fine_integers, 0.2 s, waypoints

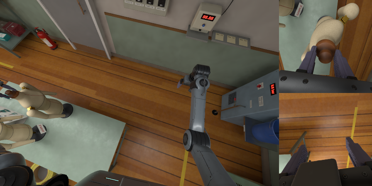R 596 -259 425, 0 0 -100, 0 -100 0, 94. L 298 833 533, 0 0 -100, 97 -26 0, 42. Base. Camera 215 11 1137, 36 7 -93, 19 -98 0
59581,-25871,42464,-31415,0,0,9400,29794,83270,53268,24922,19089,-68,4168,0,0,0

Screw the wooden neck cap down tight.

59602,-25864,42465,-31415,0,0,9400,29798,83269,53369,24908,19104,-62,4534,-10,-5,0
